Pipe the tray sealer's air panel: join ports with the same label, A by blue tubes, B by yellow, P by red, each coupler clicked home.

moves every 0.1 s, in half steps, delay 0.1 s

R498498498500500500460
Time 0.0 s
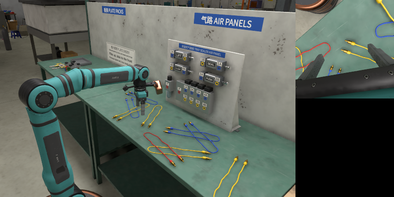C524 R492654554500600500472500596110

R498498502500494498460
R495498505501486496460
R492498511503474493460
R489500514504464491467
R486500518506456489500
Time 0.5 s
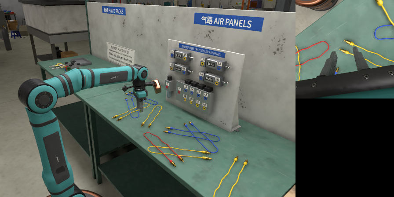C524 R491655556503600501462500592029

R484502519506452489500
R484500521509452487500
R484500521508452489500
R486500522510452490500
R483502523510452490500
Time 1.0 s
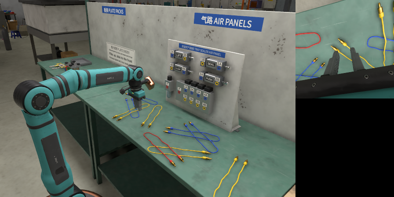C524 R488655561509599509431500572029

R483502523512452490500
R481500523512452492500
R481498523512452492500
R481500523512452492500
R481502523513452494500
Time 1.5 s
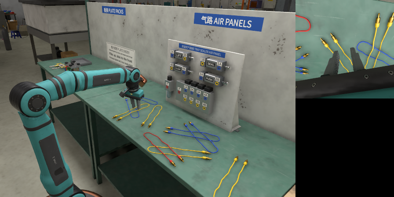C524 R485656565511598519412500548029

R481502523513452494500
R479502523515452497500
R479500523515452497500
R477500522515452499500
R477502522515452499500
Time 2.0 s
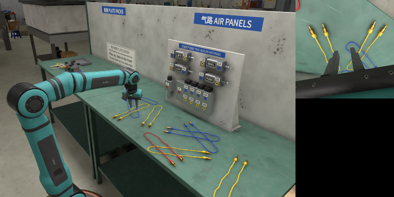C524 R481656570505595531401500516029

R477502522515452499500
R477504522514452501500
R477502522514452501500
R477504522514450503500
R476502522514450503500
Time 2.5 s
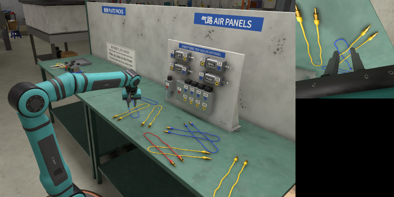C524 R476658575491591540402500479029

R476504520513452505500
R474504518513452507500
R476504518513452507500
R474504518513452507500
R474504518513452509500
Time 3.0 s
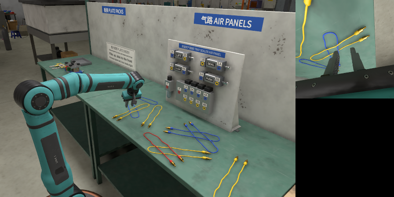C524 R472659579476587542413500451029

R475506516511452508500
R475506514510450510500
R475508514510450510500
R475508512510452510500
R475508512508452512500
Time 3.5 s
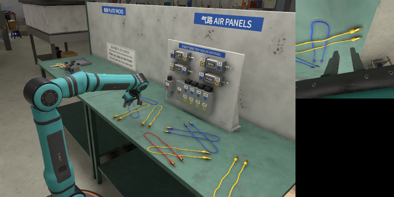C524 R467661582455582536437500422029

R476510510508452512500
R476510508506450513500
R476512508506452513500
R477512504506452513500
R479514502506452513500
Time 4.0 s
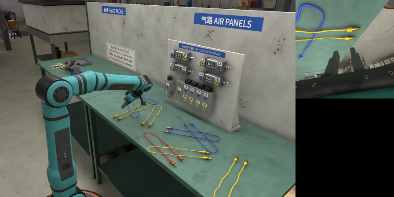C524 R463663584440577524463500407029

R480516498504450513500
R482518497501450515500
R485518495501450515500
R487520493501452515500
R490520490499452514500
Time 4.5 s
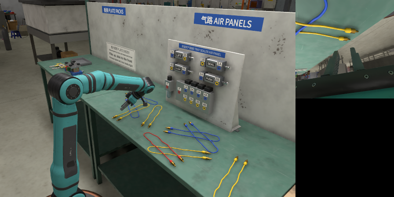C524 R459667584429570502497500400029

R490520486499452514500
R492518486497456514500
R494514487498462512500
R496510489497472507500
hold
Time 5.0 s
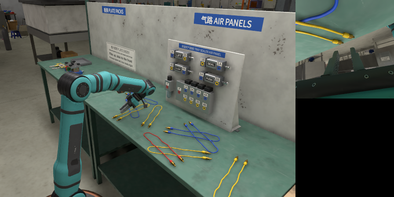C524 R458671582425563480525500403029

R499500496500492502500
hold
hold
R498498498
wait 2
R497496495
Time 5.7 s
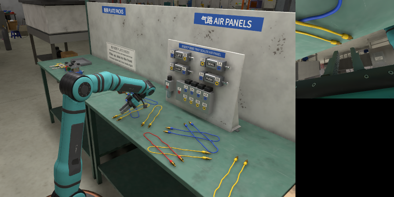C524 R458671582425563478529500404029

hold
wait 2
R496498497500500500507
R493510493
R490522486500498500500
R487538481500496500500
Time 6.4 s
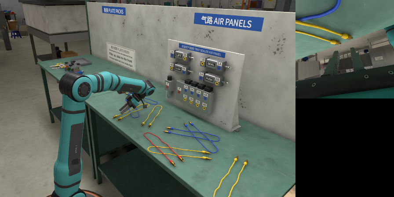C524 R458672581425563478529500404029

R485544481500494500500
R489542484500494498500
R492536488
R496526491
R497520495
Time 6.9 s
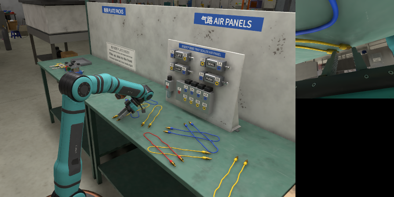C524 R455681578426563475532500405036

hold
hold
hold
hold
R498498498500500500465
hold
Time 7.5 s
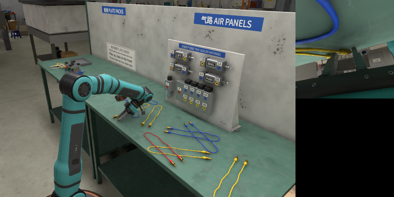C524 R455682578426563475532500405028

hold
hold
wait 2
R500480500500508500500
R502460502500520498500
R505430505500532498500
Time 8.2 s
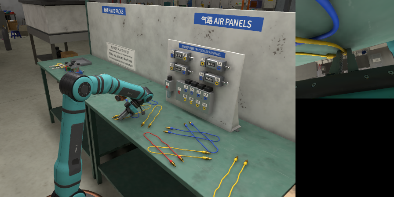C524 R455681578426563476530500405013

R509408506500542498500
R516388503500548498500
R521374496502552498500
R525366486502552498500
R528366479502552498500
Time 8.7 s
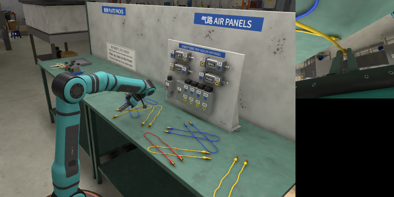C524 R458662579423564499501500400013

R537370468500552498500
R542378459500552500500
R555390445500552500500
R565404435500550498500
R577418425500550498500
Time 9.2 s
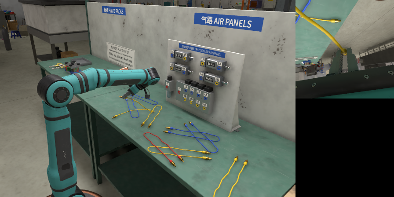C524 R467638572428565526465500406013

R584430420498552498500
R591440416498552498500
R594448412498552498500
R596456410498552498500
R599460409498552498500
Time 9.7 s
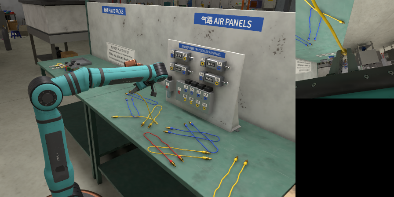C524 R485625556443565549435500424013

R601466409498552498500
R603470408498550498500
R603472408498552498500
R605474406496552497500
R605476406496552497500
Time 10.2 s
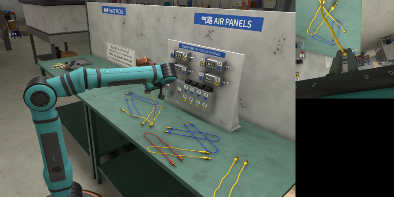C524 R506618538464566566412499452013

R607478406496552497500
R607482406496552497500
R608482404496552497500
R610486405498552498500
R610488403498552498500
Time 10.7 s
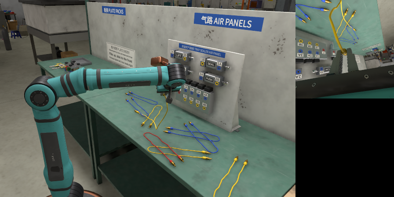C524 R527614520489568573401499486013

R610490403498552500500
R610490403496552499500
R612492403496552499500
R612494403496552499500
R612496403496552499500
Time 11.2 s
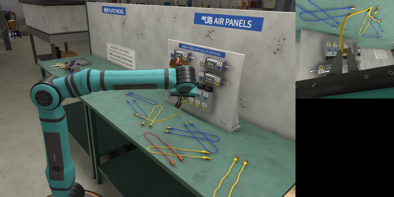C524 R549612500515569571402499521013

R612498403496552499500
R612500403496552499500
R612500403498552500500
R612502403498552500500
R610500403498552500500
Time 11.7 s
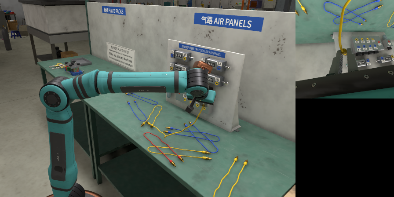C524 R574611479540570559418498557013

R605500406496552499500
R596500414496552499500
R579500429496546499500
R559500446498538500500
R537500468498524498500
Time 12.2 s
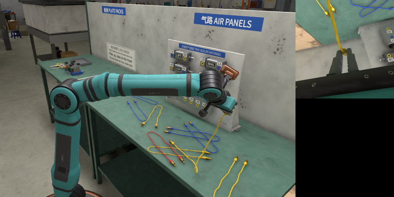C524 R591611463555571544439499579013

hold
R505498497
R500496500498502500500
R498498502
hold
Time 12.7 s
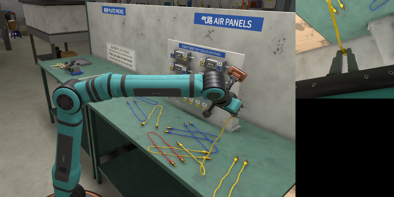C524 R595612460559571539446500584013

hold
hold
R498496502
hold
hold
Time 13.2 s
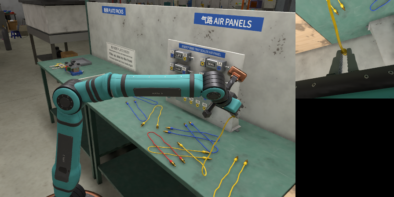C524 R595612460559571538446500584013

hold
hold
hold
hold
hold
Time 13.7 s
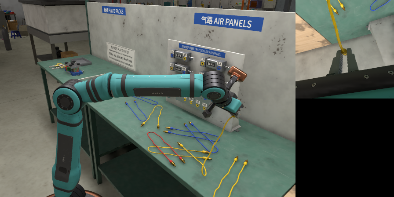C524 R595612460559571538446500584013

hold
hold
hold
hold
hold
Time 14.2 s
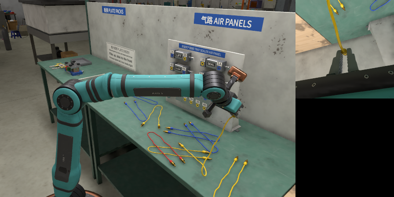C524 R595612460559571538446500584013

hold
hold
hold
hold
hold
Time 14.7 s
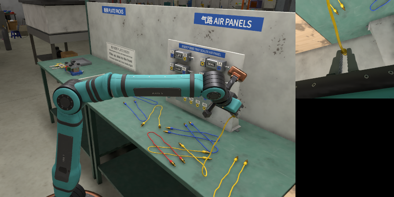C524 R595612460559571538446500584013

hold
hold
hold
hold
hold
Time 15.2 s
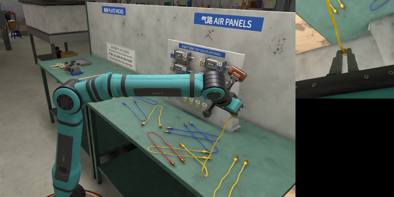C524 R595612460559571538446500584013

hold
hold
hold
hold
hold
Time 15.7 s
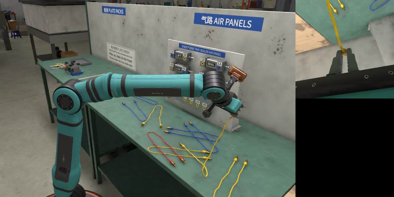C524 R595612460559571538446500584013

hold
hold
hold
hold
hold
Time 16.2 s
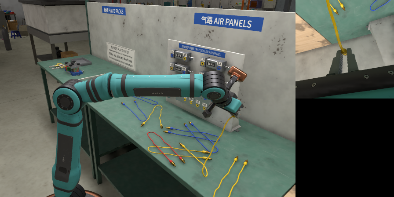C524 R595612460559571538446500584013

hold
hold
hold
hold
hold
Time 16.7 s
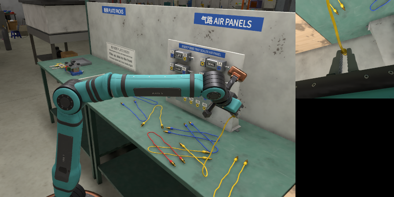C524 R595612460559571538446500584013

hold
hold
hold
hold
hold
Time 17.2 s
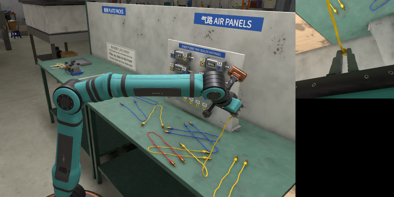C524 R595612460559571538446500584013

hold
hold
hold
hold
hold
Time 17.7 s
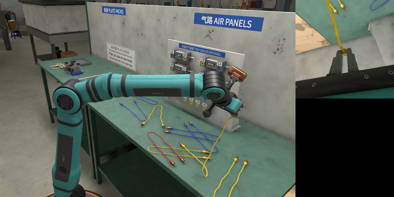C524 R595612460559571538446500584013

hold
R483498491
R466496485
R447490500
R438484529
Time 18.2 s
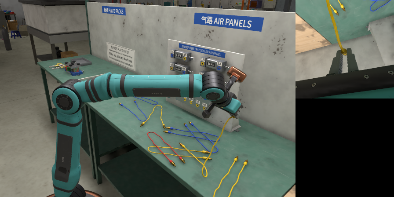C524 R591612459559571538446500584013

R441478572
R451476609500498498500
R462472633
R469472641503496496500
R473472643503496496500
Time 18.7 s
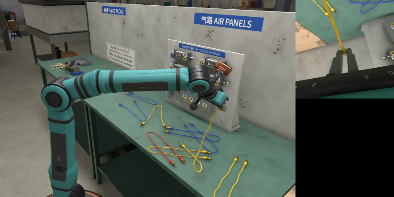C524 R583608476560570539445500584013

R474470646503494496500
R478472647503494496500
R482474647503494496500
R487476646505494495500
R492476647
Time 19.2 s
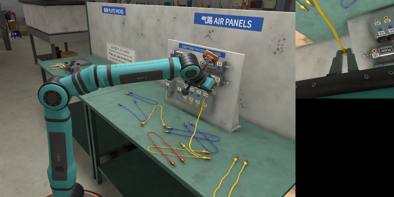C524 R579603507560568542442501582013

R501482647505496495500
R513486647505496497500
R528494642503494494500
R542502632503494494500
R551510607
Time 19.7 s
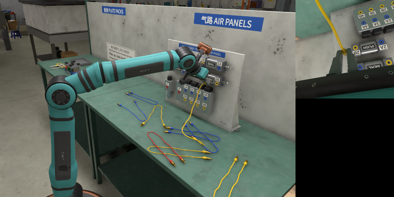C524 R582601536561566545440501580013

R551512577503496496500
R535508543
R517502519502498498500
hold
hold
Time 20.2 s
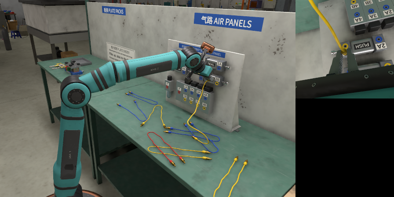C524 R589603546561564547439500579013

hold
hold
hold
R498498500
hold
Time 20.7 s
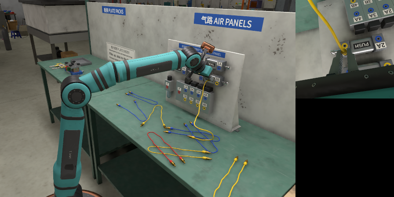C524 R589603546561564547439500579013

hold
hold
hold
hold
hold
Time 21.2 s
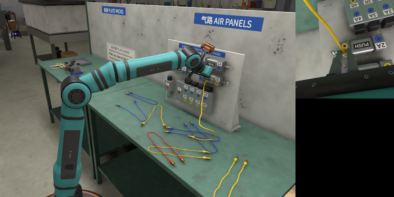C524 R589603547561564547439500579013

hold
hold
hold
hold
hold
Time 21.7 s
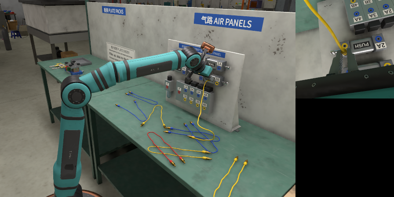C524 R589603547561564547439500579013

R498500498
R504512501
R510526502
R513538505502500498500
R515540507
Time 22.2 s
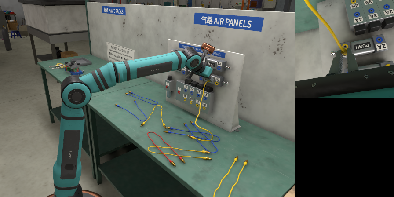C524 R590605547561564547439500579013

R515534509
R514524511
R514514513
R514506513
R512500510
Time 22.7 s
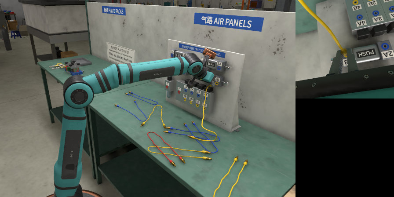C524 R593612549561563548439500579013

R512496510
R511496508
R511498508
R511498508
R511498508
